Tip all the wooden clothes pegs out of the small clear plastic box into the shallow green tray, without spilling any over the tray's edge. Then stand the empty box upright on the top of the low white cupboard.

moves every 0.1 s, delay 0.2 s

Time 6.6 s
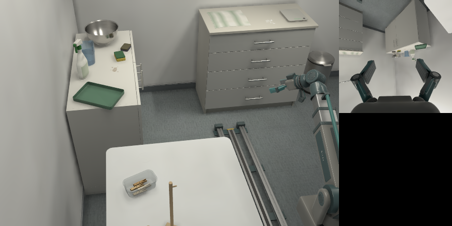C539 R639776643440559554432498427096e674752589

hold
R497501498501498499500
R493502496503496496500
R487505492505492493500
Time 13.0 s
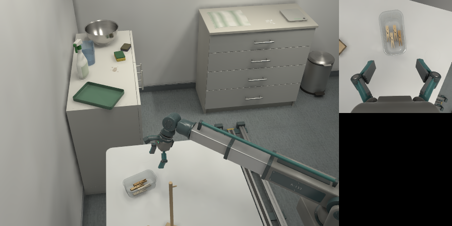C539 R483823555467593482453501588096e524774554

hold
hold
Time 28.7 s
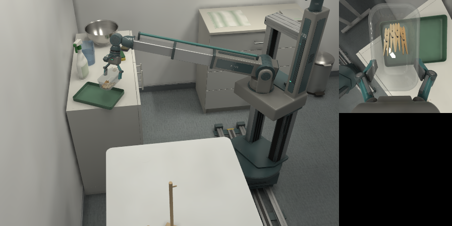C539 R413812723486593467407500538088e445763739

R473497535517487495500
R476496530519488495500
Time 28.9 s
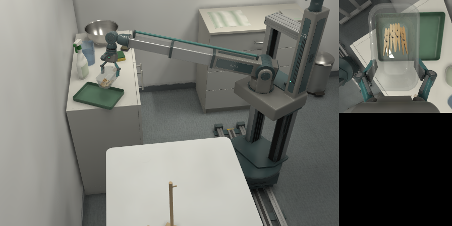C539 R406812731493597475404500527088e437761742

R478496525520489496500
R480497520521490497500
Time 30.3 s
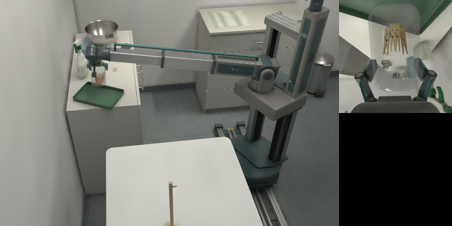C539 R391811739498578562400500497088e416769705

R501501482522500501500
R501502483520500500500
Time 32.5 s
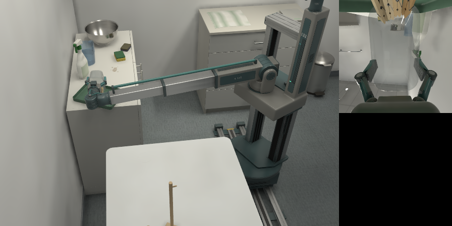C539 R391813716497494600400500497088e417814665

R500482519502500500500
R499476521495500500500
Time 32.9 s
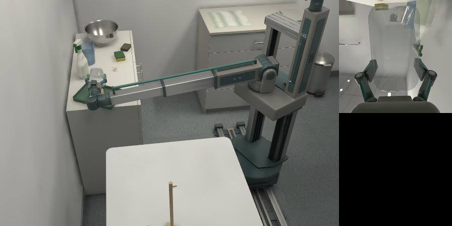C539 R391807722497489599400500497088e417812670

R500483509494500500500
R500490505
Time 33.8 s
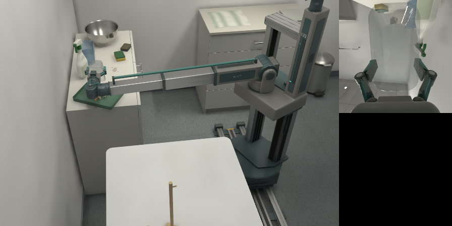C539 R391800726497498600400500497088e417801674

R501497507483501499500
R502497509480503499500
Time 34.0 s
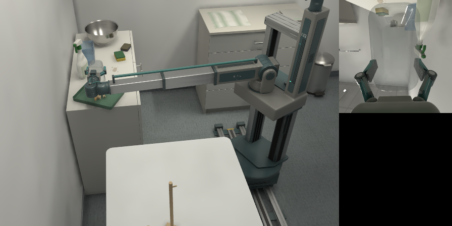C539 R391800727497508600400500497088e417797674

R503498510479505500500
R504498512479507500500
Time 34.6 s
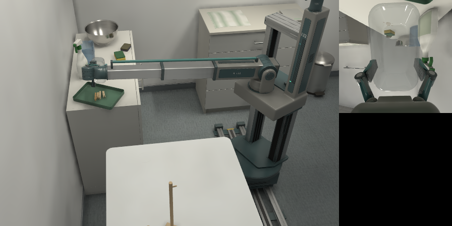C539 R393799733507543590400500508088e414776685

R508501518480509503500
R508501518480508503500
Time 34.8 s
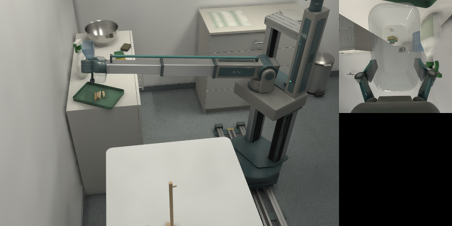C539 R395799735511554583401500514088e413771691

R509501519480508504500
R510502519480508504500
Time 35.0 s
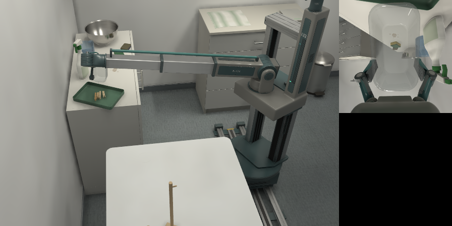C539 R396799739514565575402500519088e413766698

R510503520480509505500
R511503520480509505500
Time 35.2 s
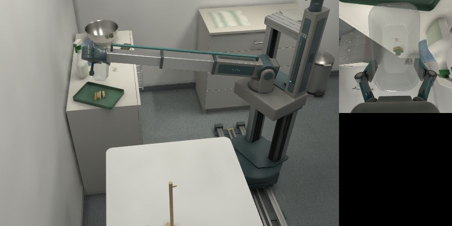C539 R398800743516576563403500525088e413761706

R511504521480508506500
R511505521480508507500
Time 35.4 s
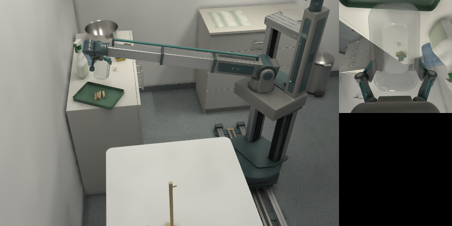C539 R400800746517582555404500529088e415758715

R511505521481508507500
R511505521481509507500
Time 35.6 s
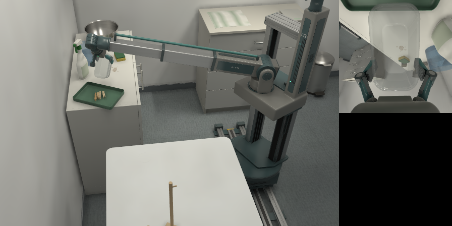C539 R402802751515590540406500535088e418755724

R511507520481509508500
R510508520481509509500
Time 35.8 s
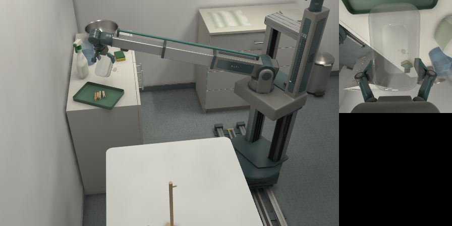C539 R404802753513594531408500539088e421753734

R511509519481508509500
R510509519482508510500
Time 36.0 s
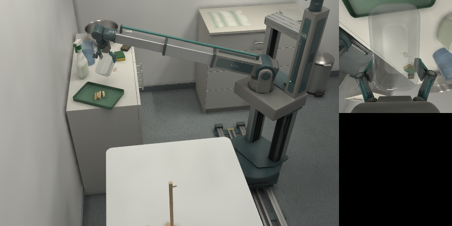C539 R406804758508598516411500546088e425753743

R510510518482508510500
R510512519483509511500
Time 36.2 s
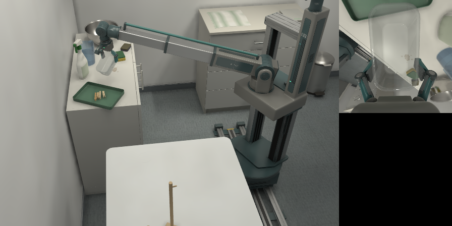C539 R408806761502600505413500550088e430753752

R510514519483509511500
R510516519483509511500
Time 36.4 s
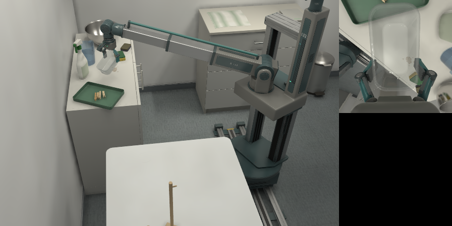C539 R409808764497600496416500554088e435755761

R510519520484509511500
R511528522485509511500
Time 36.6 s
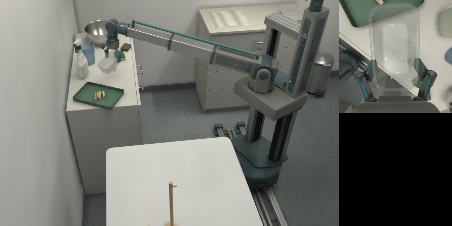C539 R412811768488598484420500560088e441759769

R510537522487508510500
R507543515492506507500
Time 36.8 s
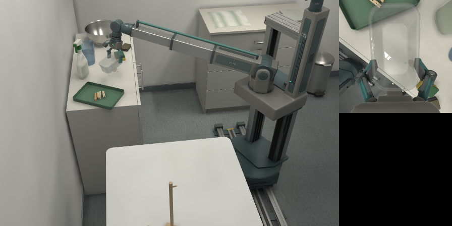C539 R413815771482596478422500563088e447764777

R504544508
R501539502
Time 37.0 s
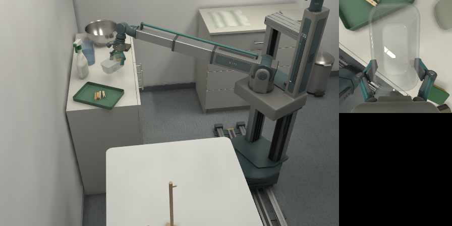C539 R415825775475593472426500567088e452773782

R500532501
R500522501
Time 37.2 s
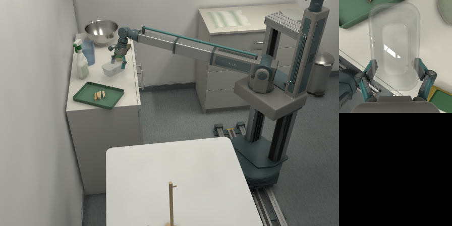C539 R415831775475593472426500567088e453780783

R501516501
R501511500
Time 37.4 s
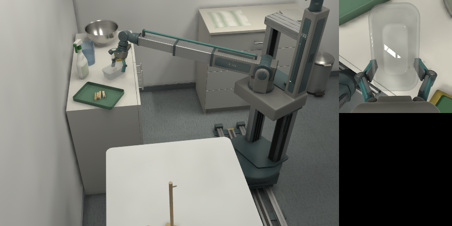C539 R415836775475593472426500567088e453784783

R500507500
R500503500
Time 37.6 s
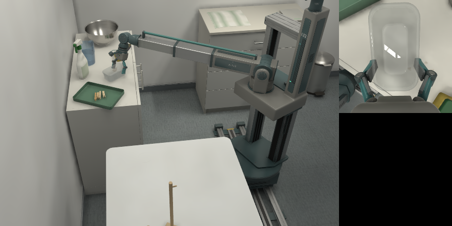C539 R415838775475593472426500567088e453786783

hold
hold
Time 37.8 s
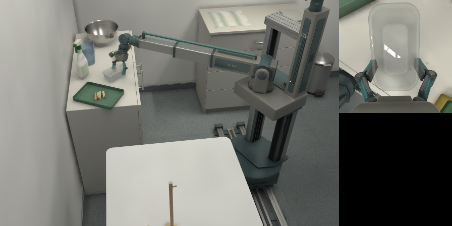C539 R415838775475593472426500567088e453787783

R500500500500500500510
hold
hold
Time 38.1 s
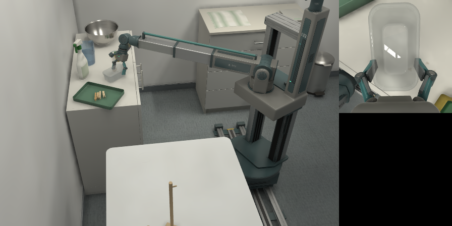C539 R415838775475593472426500567089e453787783

hold
R500499500
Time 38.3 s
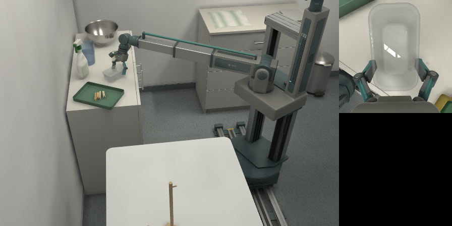C539 R415838775475593472426500567096e453787783

R501495501
R503490503
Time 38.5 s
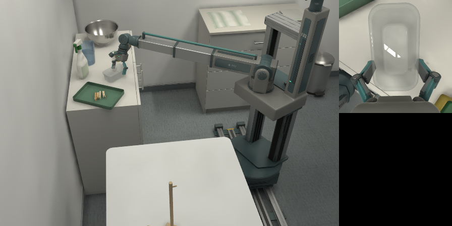C539 R415838775475593472426500567096e453787783

R506481506
R508472509
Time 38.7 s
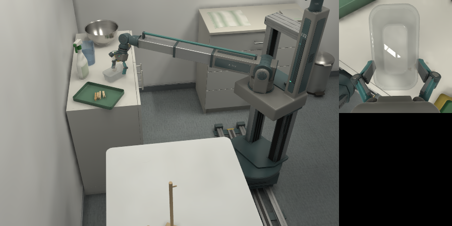C539 R416837776475593472426500567096e453785783

R513461512
R517454513
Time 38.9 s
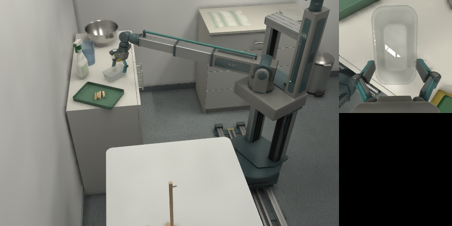C539 R417832777475593472426500567096e455781784

R524450513
R528453511
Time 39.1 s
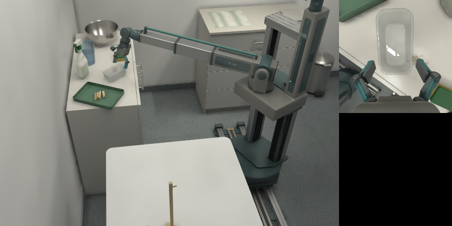C539 R421822780475593472426500567096e458774787

R527463508
R522474504
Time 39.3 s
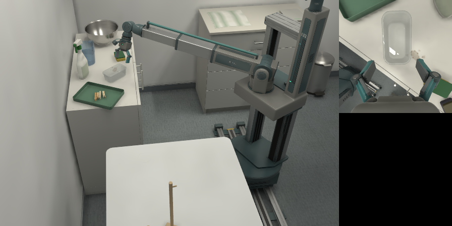C539 R425815782475593472426500567096e462766788

R513487502
R506495501
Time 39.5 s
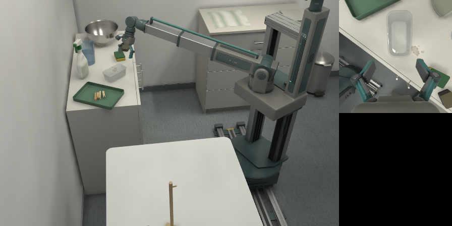C539 R429810783475593472426500567096e467761789

hold
hold
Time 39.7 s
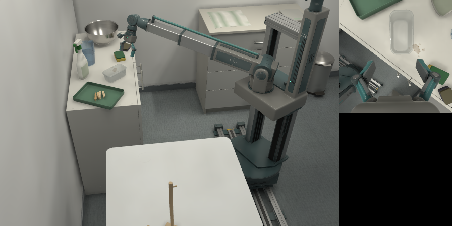C539 R431808783475593472426500567096e468760789

hold
hold
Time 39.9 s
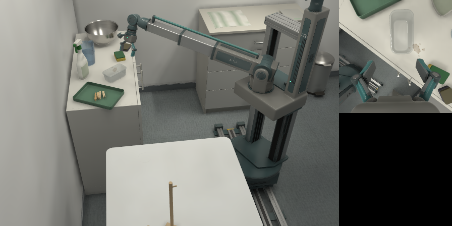C539 R431808783475593472426500567096e468760789

hold
hold
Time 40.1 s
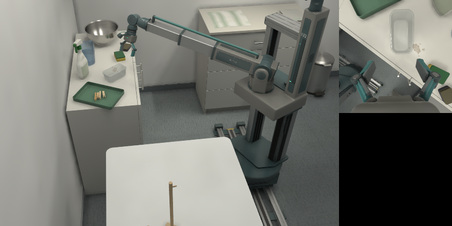C539 R431808783475593472426500567096e468760789

hold
hold
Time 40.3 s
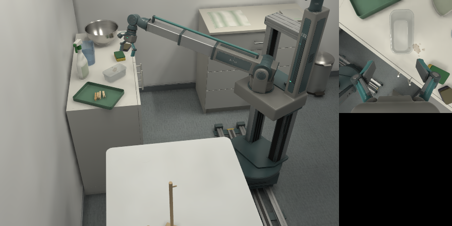C539 R431808783475593472426500567096e468760789

hold
hold
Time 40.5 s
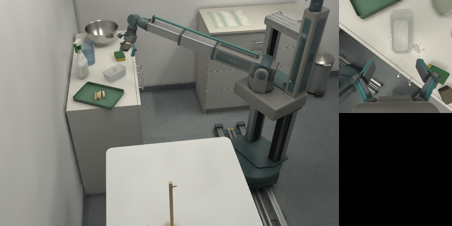C539 R431808783475593472426500567096e468760789

done
